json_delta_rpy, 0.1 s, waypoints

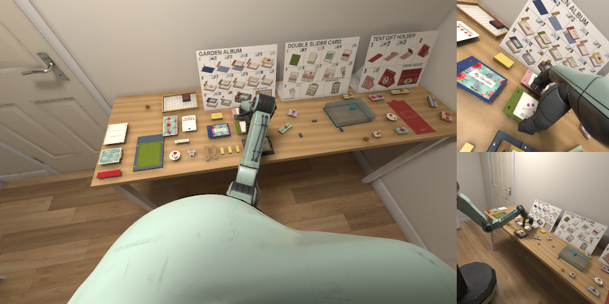R 637 -305 56, 2 -1 -100, 99 -17 2, 89, tips 19 2 149, 31 110 150, 8 110 150, -13 48 79. Base. Head -19 58. Camera 96 -23 720, 51 -18 -84, -33 -94 0

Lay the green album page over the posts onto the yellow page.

{"arm": {"position": {"x": -0.8, "y": 0.0, "z": -25.0}, "rotation": {"roll": 0.0, "pitch": 0.2, "yaw": -0.7}, "grip": 0.76, "thumb": {"thumb_x": 0.1, "thumb_y": -0.4, "thumb_z": 0.0}, "index": {"index_x": -0.1, "index_y": -0.6, "index_z": 0.0}, "middle": {"middle_x": -0.1, "middle_y": -0.1, "middle_z": 0.0}, "ring": {"ring_x": 0.0, "ring_y": 0.0, "ring_z": -0.5}}}
